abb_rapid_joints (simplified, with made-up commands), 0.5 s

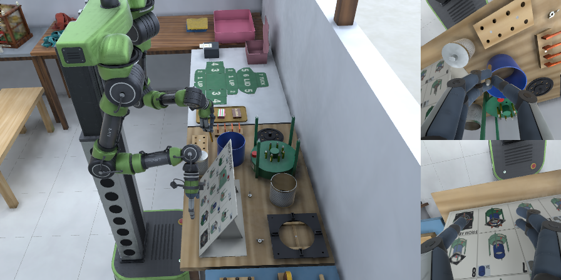R joints -1 -29 128 -41 -101 -92, 270 -289 139, 0 0 -100, 9 100 0, 87, tips 0 -53 146, 12 52 147, -12 52 147. L joints -36 -18 132 -44 -105 -98, 350 123 207, 13 -5 -99, 53 85 3, 0, tips 0 8 145, 12 -7 147, -12 -4 146. Torso joints 727. Base. Camera 355 -1271 1327, 0 76 -65, 100 -3 -4
T_ROB_R: MoveAbsJ [-0.8,-28.9,128.5,-40.8,-101.1,-91.8], v10, fine, tool0;
T_ROB_R: g_MoveTo 87.3;
T_ROB_R: Set_thumb [0.0,-52.6,145.7];
T_ROB_R: Set_index [11.5,51.8,146.8];
T_ROB_R: Set_middle [-11.5,51.8,146.8];
T_ROB_L: MoveAbsJ [-36.1,-17.7,131.8,-44.0,-104.6,-98.2], v10, fine, tool0;
T_ROB_L: g_MoveTo 0.0;
T_ROB_L: Set_thumb [0.0,8.0,145.1];
T_ROB_L: Set_index [11.5,-6.9,146.8];
T_ROB_L: Set_middle [-11.5,-3.6,146.5];
Set_torso [727.4];
Set_base [0.0,0.0,0.0];

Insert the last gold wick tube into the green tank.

T_ROB_R: g_MoveTo 88.1;
T_ROB_R: Set_thumb [0.0,-52.9,145.7];
T_ROB_R: Set_index [11.5,52.4,146.7];
T_ROB_R: Set_middle [-11.5,52.4,146.7];
T_ROB_L: MoveAbsJ [-29.9,3.1,114.3,-43.0,-104.3,-100.2], v300, fine, tool0;
T_ROB_L: Set_thumb [0.0,5.9,144.4];
T_ROB_L: Set_index [11.5,-4.4,145.9];
T_ROB_L: Set_middle [-11.5,-2.0,145.9];
Set_base [-0.1,0.0,0.0];
